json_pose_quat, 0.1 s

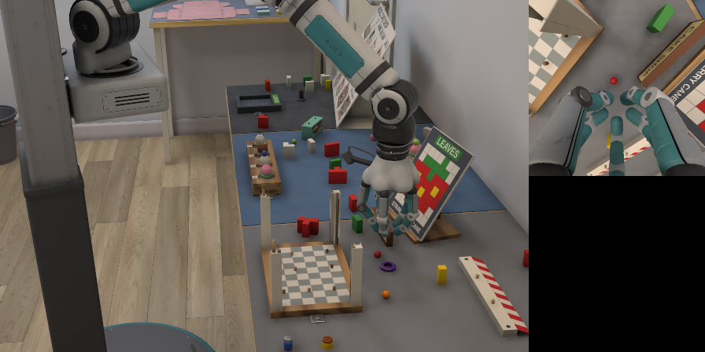R 499 -484 76, 0 1 -100, 91 -41 0, 25, tips 0 -20 147, 20 -6 147, 12 17 147, -12 17 147, -19 -6 147. Base. Camera -121 -1567 756, 29 86 -42, 94 -33 -3
{"arm": {"position": [0.499, -0.484, 0.076], "rotation": [0.003, -0.841, -0.542, -0.002], "gripper": 0.025, "thumb": [0.000, -0.020, 0.147], "index": [0.020, -0.006, 0.147], "middle": [0.012, 0.017, 0.147], "ring": [-0.012, 0.017, 0.147], "little": [-0.019, -0.006, 0.147]}, "base": [0.000, 0.000, 0.000]}

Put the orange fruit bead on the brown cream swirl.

{"arm": {"position": [0.476, -0.534, 0.071], "rotation": [0.000, -0.841, -0.541, -0.001], "thumb": [0.000, -0.021, 0.147], "index": [0.020, -0.006, 0.146], "middle": [0.012, 0.017, 0.146], "ring": [-0.013, 0.017, 0.146], "little": [-0.020, -0.006, 0.146]}}
